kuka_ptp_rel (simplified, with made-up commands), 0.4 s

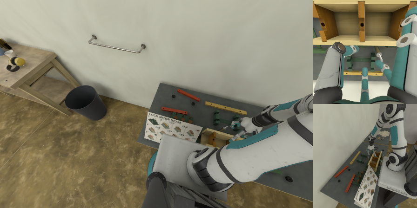R joints 41 20 127 -3 34 -74, 365 -275 240, -2 -2 -100, 81 58 -3, 60, tips 0 -38 147, 113 -37 129, 23 31 147, -22 31 147, -112 -37 129. Torso joints 820. Base. Camera 6 205 950, 48 15 -86, 29 -96 0

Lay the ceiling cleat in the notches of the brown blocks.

PTP_REL {A1 -4.22, A2 4.86, A3 -6.77, A4 1.05, A5 2.31, A6 31.85}
GRIP(60.6)
